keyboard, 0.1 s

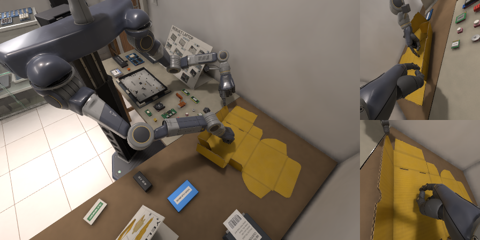R 210 789 489, -8 100 -1, 96 8 28, 0, tips 33 78 94, 29 110 121, 5 40 64, -10 37 59, -22 37 55. L 268 731 760, 25 96 -12, 7 11 99, 0, tips 33 -81 94, 29 -115 119, 5 -40 66, -10 -36 65, -22 -36 62. Base. Camera 805, -1 78 62, 100 2 0

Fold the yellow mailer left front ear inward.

L> ring 0 -1 -4
